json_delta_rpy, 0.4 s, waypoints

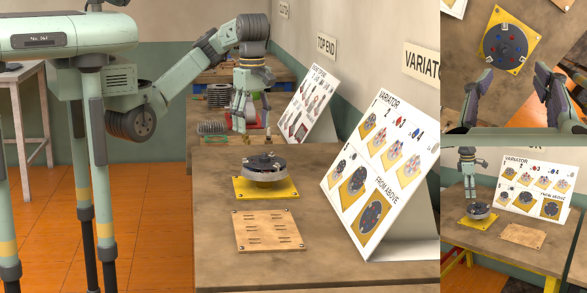R 483 -241 175, 0 -1 -100, -99 -15 0, 70. Base. Camera -174 -1504 555, 39 87 -30, 91 -41 -1

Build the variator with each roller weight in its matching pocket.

{"arm": {"position": {"x": -12.1, "y": 12.1, "z": 6.0}, "rotation": {"roll": 0.4, "pitch": 0.2, "yaw": 0.1}}, "base": {"forward": -0.4, "left": -0.2, "turn_left": 0.0}}
